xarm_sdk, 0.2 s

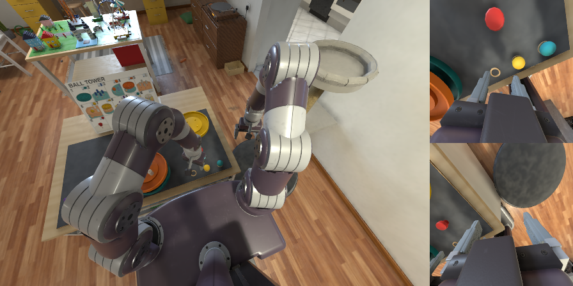R 345 -317 921, 0 0 -100, -41 -91 0, 94. L 307 -38 866, -1 2 -100, -65 -76 -1, 49. Base. Camera 5 -25 1572, 48 -17 -86, -34 -94 0
right.set_servo_cartesian([345.0, -317.1, 921.2, 180.0, 0.1, -24.0])
right.set_gripper_position(850)
left.set_servo_cartesian([306.8, -38.0, 865.5, -179.7, 1.0, -40.2])
left.set_gripper_position(439)
base.move(0.0, 0.0, 0.0)

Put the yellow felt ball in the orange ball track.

right.set_servo_cartesian([345.0, -317.1, 921.1, 180.0, 0.1, -24.0])
left.set_servo_cartesian([299.4, -73.2, 855.7, -179.9, 0.4, -44.7])
base.move(0.1, -0.1, 0.0)
